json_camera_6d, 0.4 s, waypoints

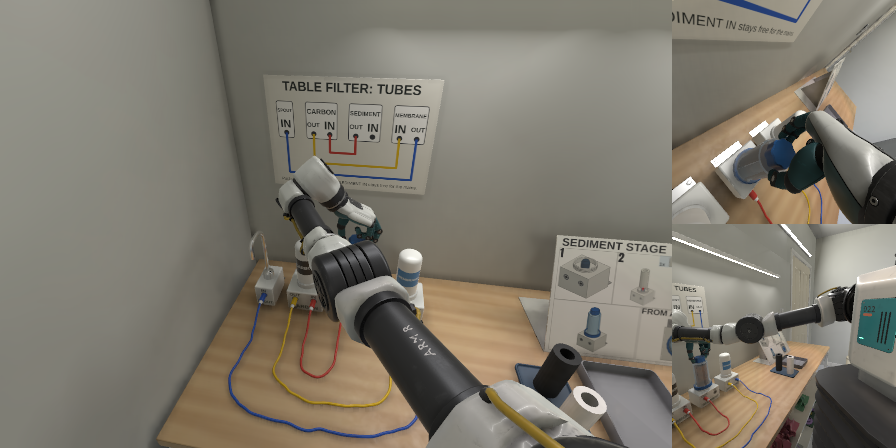R 55 43 823, 0 84 55, 99 -9 14, 49, tips 15 14 124, 24 78 125, 6 78 125, -10 41 66, -21 39 60. Base. Head -36 33. Camera 725, 0 -83 -55
{"arm": {"position": [0.055, 0.043, 0.823], "rotation": [-0.172, -0.539, 0.824, 0.985, -0.094, 0.144], "gripper": 0.049, "thumb": [0.015, 0.014, 0.124], "index": [0.024, 0.078, 0.125], "middle": [0.006, 0.078, 0.125], "ring": [-0.010, 0.041, 0.066], "little": [-0.021, 0.039, 0.060]}, "base": [0.000, 0.000, 0.000], "head": [-0.621, 0.575]}

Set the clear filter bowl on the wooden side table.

{"arm": {"position": [0.055, 0.043, 0.823], "rotation": [-0.257, -0.528, 0.809, 0.967, -0.141, 0.215], "gripper": 0.023, "thumb": [0.018, 0.045, 0.118], "index": [0.022, 0.063, 0.123], "middle": [0.005, 0.063, 0.121], "ring": [-0.010, 0.041, 0.063], "little": [-0.021, 0.039, 0.058]}, "base": [0.000, 0.000, 0.000], "head": [-0.621, 0.575]}
